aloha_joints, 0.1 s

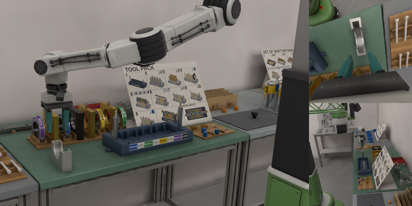R joints -106 73 97 64 -78 -77 44, 533 530 121, 0 0 -100, 9 100 0, 46. Torso joints 588. Base. Camera -753 1068 584, 78 -57 -26, -58 -81 5
[-1.849, 1.280, 1.690, 1.123, -1.353, -1.345, 0.771, 0.49, 0.588, 0.000, 0.000, 0.000]

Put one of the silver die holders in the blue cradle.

[-1.844, 1.265, 1.692, 1.103, -1.344, -1.332, 0.780, 0.49, 0.587, 0.000, 0.000, 0.000]
